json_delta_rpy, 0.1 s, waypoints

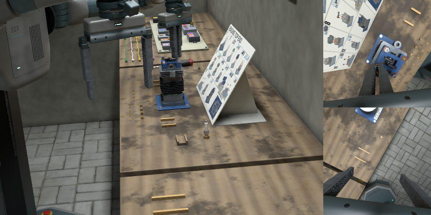R 732 -404 348, 0 1 -100, -64 -77 0, 128. L 503 406 191, 0 0 -100, -40 -92 0, 9. Base. Camera 1329 -1380 734, -42 83 -36, 90 43 -6

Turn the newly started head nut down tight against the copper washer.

{"right": {"position": {"x": -0.3, "y": -0.3, "z": 0.1}, "rotation": {"roll": -0.1, "pitch": 0.0, "yaw": 0.5}}, "left": {"position": {"x": -0.2, "y": -0.2, "z": 0.1}, "rotation": {"roll": 0.0, "pitch": 0.1, "yaw": -4.6}, "grip": 0.00}, "base": {"forward": -0.6, "left": 0.0, "turn_left": 0.0}}
